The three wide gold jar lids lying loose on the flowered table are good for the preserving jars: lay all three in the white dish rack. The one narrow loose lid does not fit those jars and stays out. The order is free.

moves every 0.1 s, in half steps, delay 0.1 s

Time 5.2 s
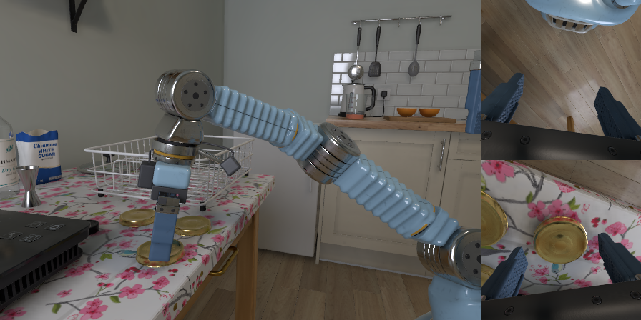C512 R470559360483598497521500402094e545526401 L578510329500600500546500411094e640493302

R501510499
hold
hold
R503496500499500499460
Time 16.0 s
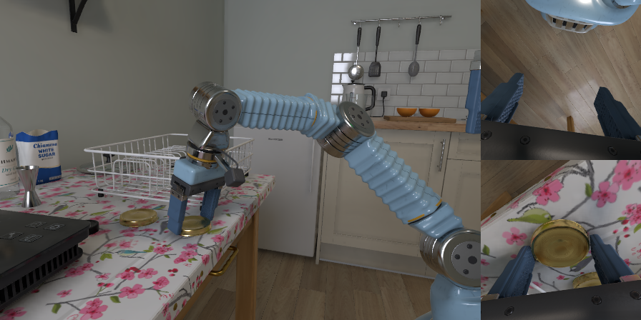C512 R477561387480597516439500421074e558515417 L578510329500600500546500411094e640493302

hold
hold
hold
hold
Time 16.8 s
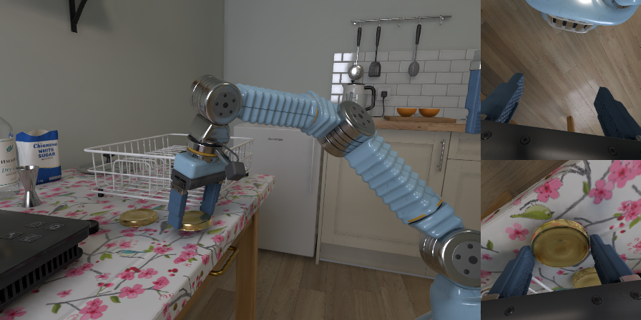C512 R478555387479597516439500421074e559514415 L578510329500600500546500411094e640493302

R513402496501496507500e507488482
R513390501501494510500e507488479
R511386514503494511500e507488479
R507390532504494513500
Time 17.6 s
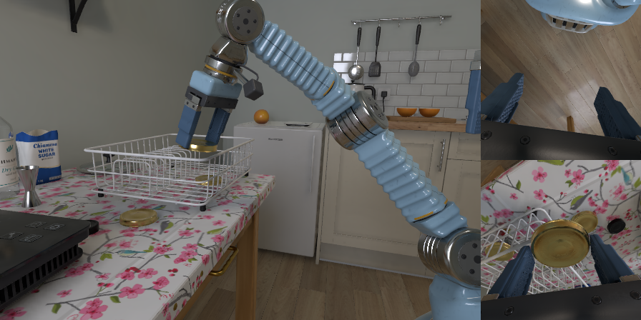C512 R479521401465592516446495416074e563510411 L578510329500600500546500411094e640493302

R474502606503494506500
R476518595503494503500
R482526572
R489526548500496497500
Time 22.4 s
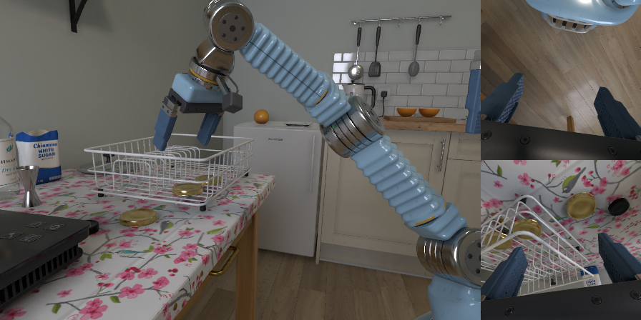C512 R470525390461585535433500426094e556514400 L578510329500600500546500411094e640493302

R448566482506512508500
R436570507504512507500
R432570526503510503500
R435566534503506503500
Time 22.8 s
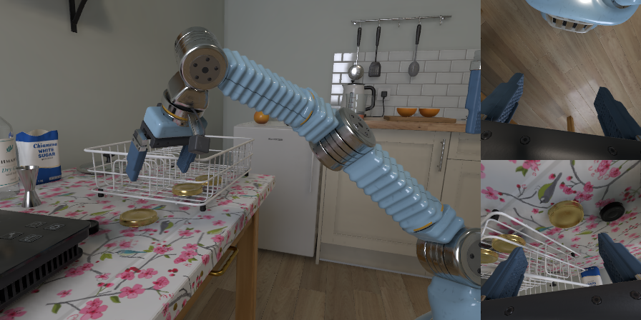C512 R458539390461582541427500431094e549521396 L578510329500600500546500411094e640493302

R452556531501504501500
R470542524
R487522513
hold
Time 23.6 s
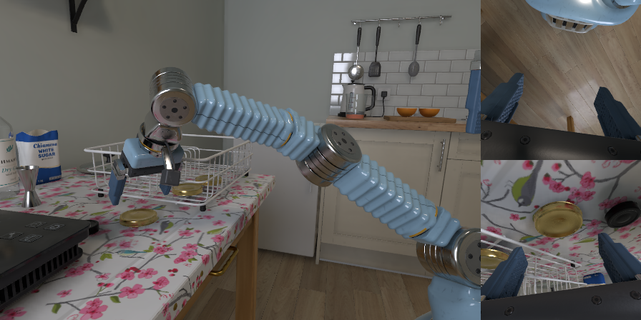C512 R451549394461582542426500433094e545527397 L578510329500600500546500411094e640493302

R503504500
R500518500
R496532504
R493540510
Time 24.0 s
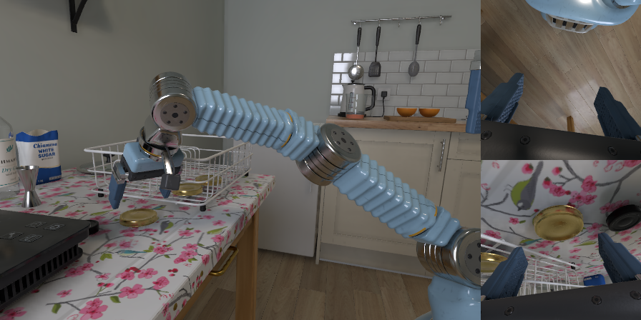C512 R450554395461582542426500433094e545527399 L578510329500600500546500411094e640493302

R493538510e492516520
R494532509e490516516
R497518503e494510509
R501506501
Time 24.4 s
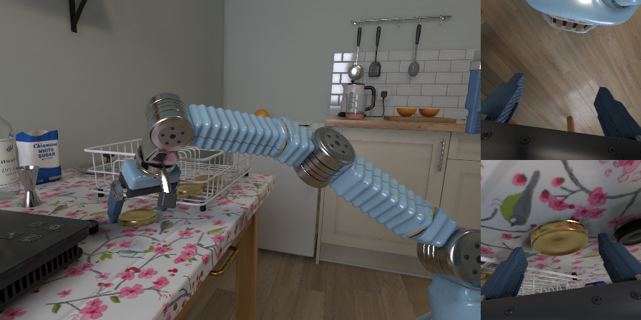C512 R449560397461582542426500433094e544529402 L578510329500600500546500411094e640493302

hold
hold
R501496499500500500460
R501496499501500499460
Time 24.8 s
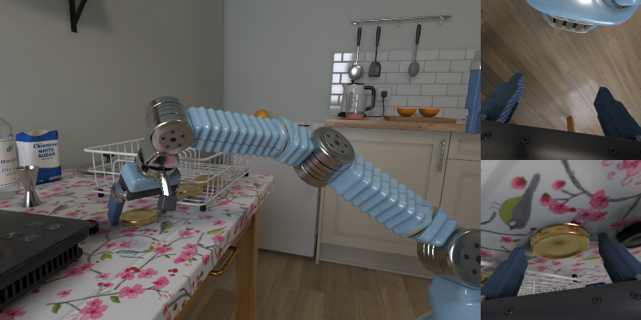C512 R449560397461582542426500433087e544529402 L578510329500600500546500411094e640493302

R503496500501500499460
R503496500500500500460
R503496500499500501490
R501496499500500500490
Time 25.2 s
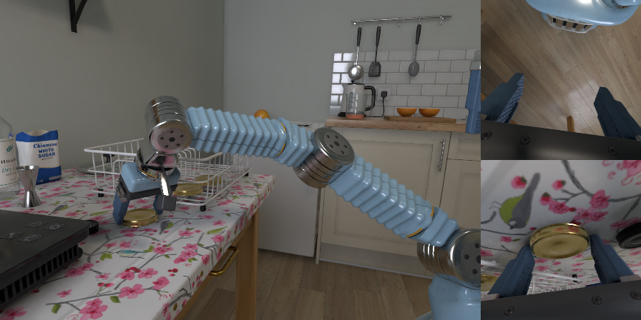C512 R449560397461582542426500433074e544529402 L578510329500600500546500411094e640493302

R501496499500500500490
hold
R503496500
hold
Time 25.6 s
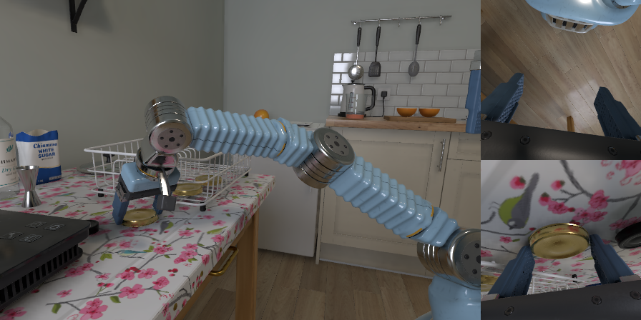C512 R449560397461582542426500433074e543529402 L578510329500600500546500411094e640493302

hold
hold
hold
R507480496
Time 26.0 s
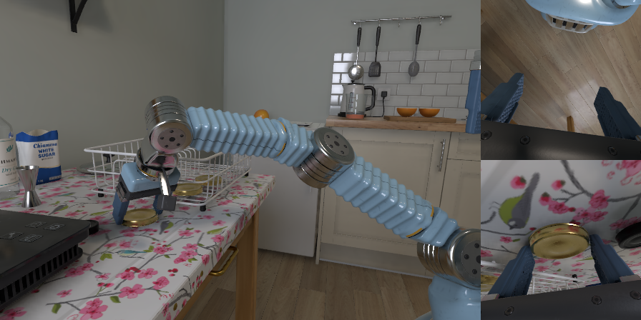C512 R449560397462582542426500433074e543529402 L578510329500600500546500411094e640493302

R513462490
R523440483500502503500
R534426480501504504500
R547410476503508506500
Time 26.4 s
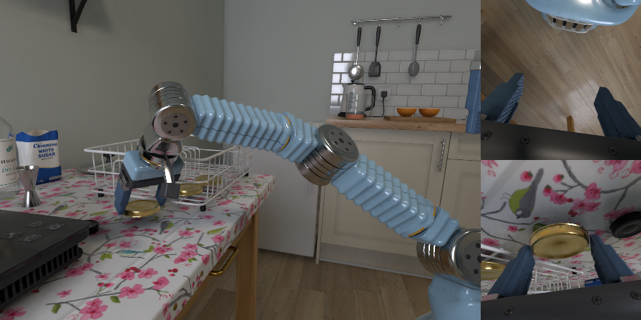C512 R452550394461581543425499433074e546525399 L578510329500600500546500411094e640493302

R556402477501512507500
R562398486501516507500
R564400498500518508500
R562410520500520508500
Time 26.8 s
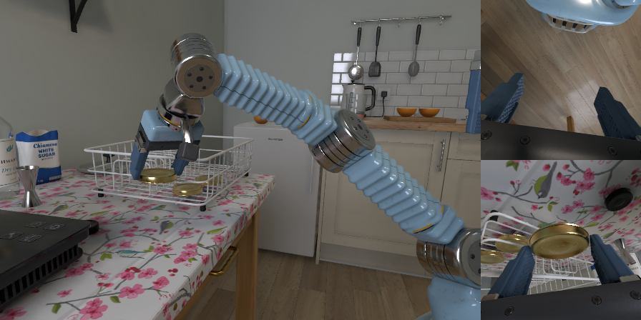C512 R463532391461579547420496441074e552518395 L578510329500600500546500411094e640493302

R558422544499524507500
R547446575499526504500e518482527
R534466596499528504500e514490540
R520488610500528503500
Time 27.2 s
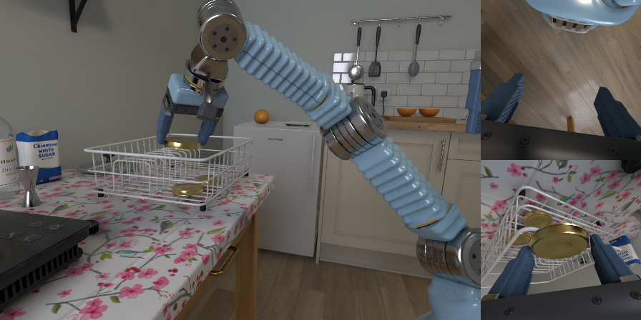C512 R473520404466578552411492455074e557513400 L578510329500600500546500411094e640493302

R513502614499526501500
R506516613499524501500
R503522607499522501500
R502522586500518500500
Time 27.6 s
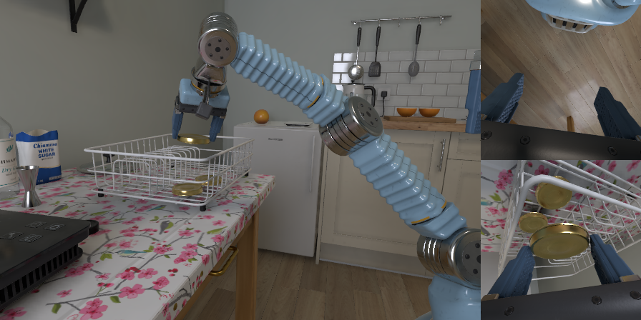C512 R474523426475578557405490471074e558513409 L578510329500600500546500411094e640493302

R503516562500512500500
R502508533500506500500
R503500511
hold
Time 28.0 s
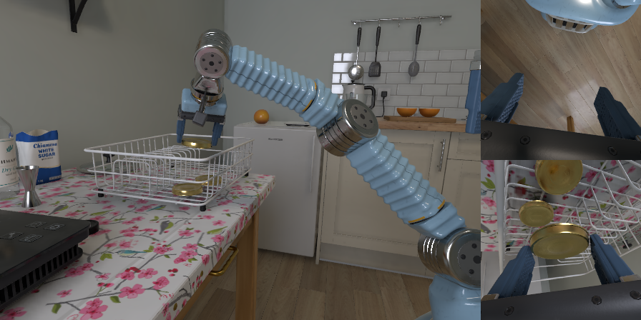C512 R474526434478579558403491476074e558514412 L578510329500600500546500411094e640493302

hold
R503504517500504500500
R502514538500508500500
R505528566500514500500
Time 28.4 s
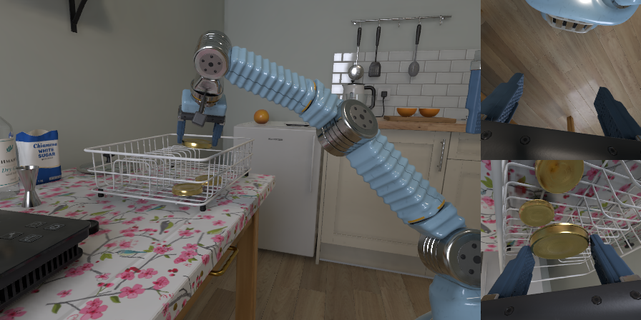C512 R474528437480579558403491479074e558515413 L578510329500600500546500411094e640493302

R510534583500518500500
R520534599500522500500
R524532603500524497500e497522540
R526538602500522497500
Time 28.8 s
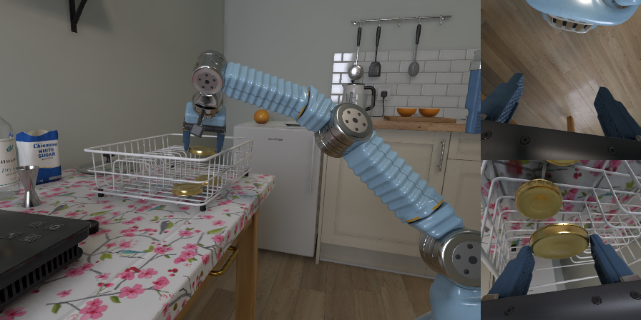C512 R477535456489579560401491492074e558517420 L578510329500600500546500411094e640493302

R524548595499522496500
R527550575499522493500
R528546551494522489500
R523544528493516490500
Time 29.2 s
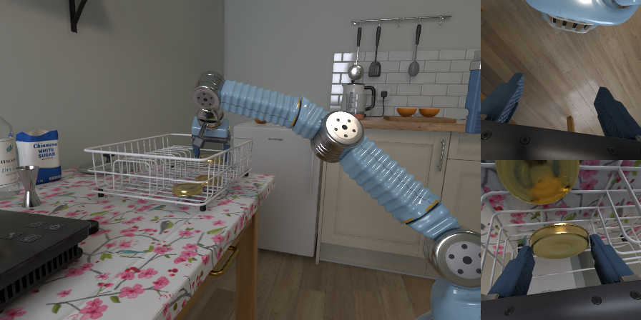C512 R481545471501580559400496507074e556522426 L578510329500600500546500411094e640493302

R518546518493512493500
R511536508
R506526506
R503512503
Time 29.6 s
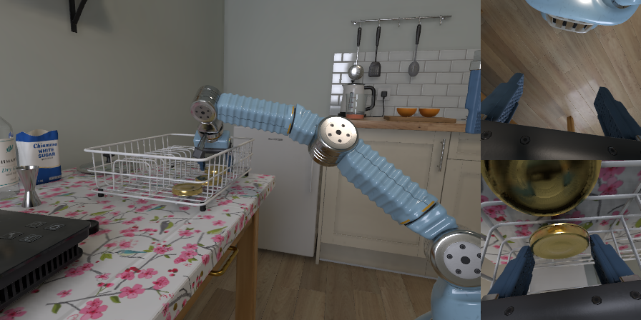C512 R484553474507582557401500513074e556523428 L578510329500600500546500411094e640493302

R503502500500500500510
hold
hold
hold
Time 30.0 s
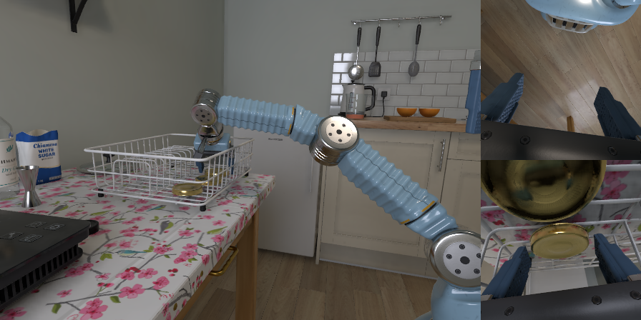C512 R484554474507582557401500513084e557523429 L578510329500600500546500411094e640493302

hold
hold
R501480496
R500460492501498501500
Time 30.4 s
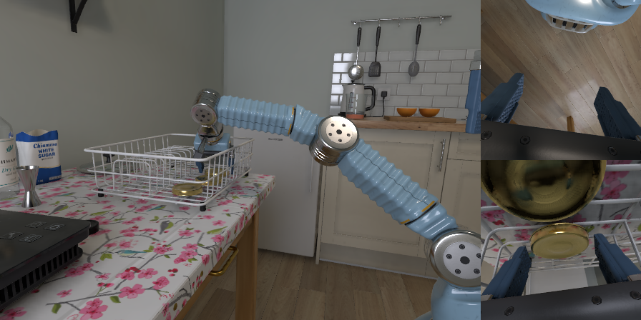C512 R484553474507582557401500513084e556523428 L578510329500600500546500411094e640493302

R496434490507496507500
R494412494514492511510
R497392497520488517500
R506380497523486520500
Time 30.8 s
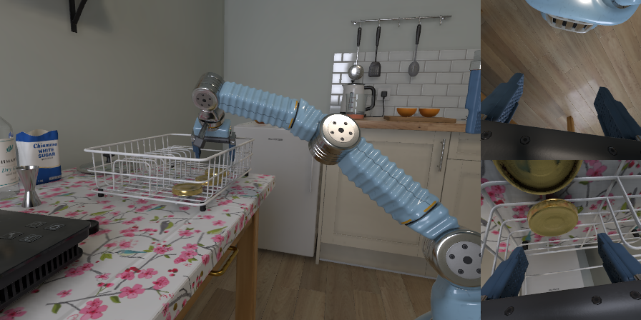C512 R482538472499578563401493507094e557520424 L578510329500600500546500411094e640493302

R525380486520490517500e545454491
R545388474513494510500e544458490
R565410463501500501500e541462487
R579430454493506493500e535466484
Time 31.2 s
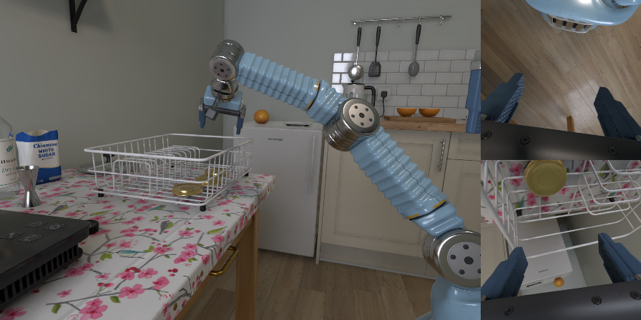C512 R490517468490571569401485502094e566511422 L578510329500600500546500411094e640493302

R589464453483510486500
R590492457479512482500
R578508467479512482500
R558512476484510485500
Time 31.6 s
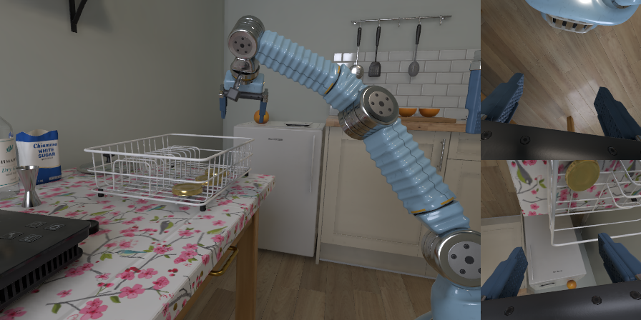C512 R506513460502579561401495509094e574505421 L578510329500600500546500411094e640493302

R531508486490506490500
hold
R504498499497502500500
hold
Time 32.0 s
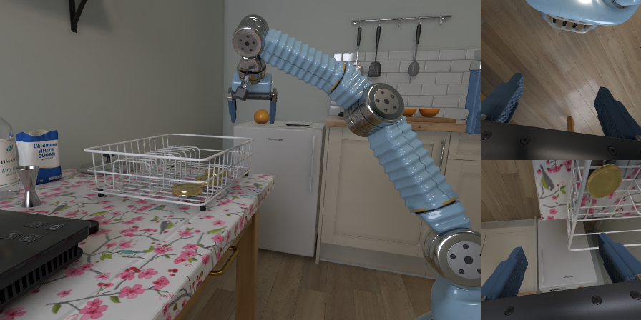C512 R509514458507582557401500512094e575505421 L578510329500600500546500411094e640493302

hold
hold
hold
hold
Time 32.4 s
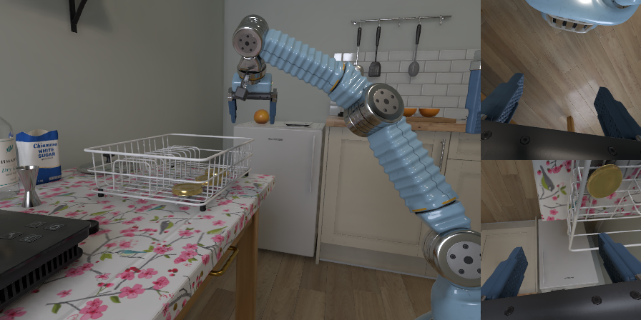C512 R509514458507582557401500513094e575505421 L578510329500600500546500411094e640493302

hold
hold
hold
hold
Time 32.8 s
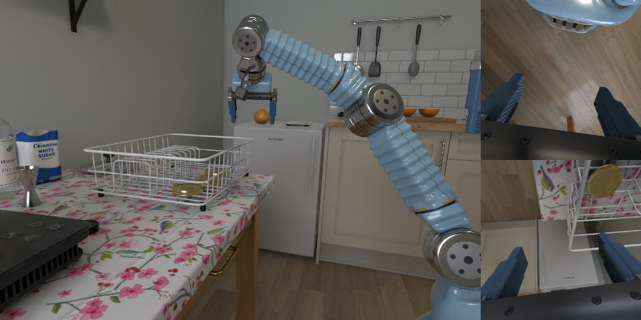C512 R509514458507582557401500513094e575505421 L578510329500600500546500411094e640493302

hold
hold
hold
hold
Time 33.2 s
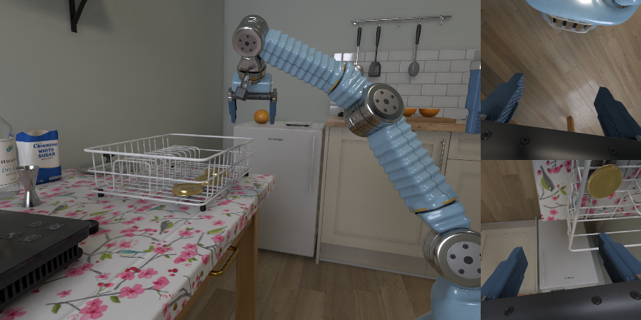C512 R509514458507582557401500513094e575505421 L578510329500600500546500411094e640493302

hold
hold
hold
hold
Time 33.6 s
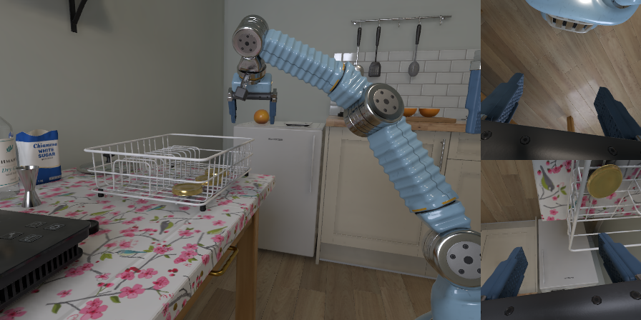C512 R509514458507582557401500513094e575505421 L578510329500600500546500411094e640493302

done
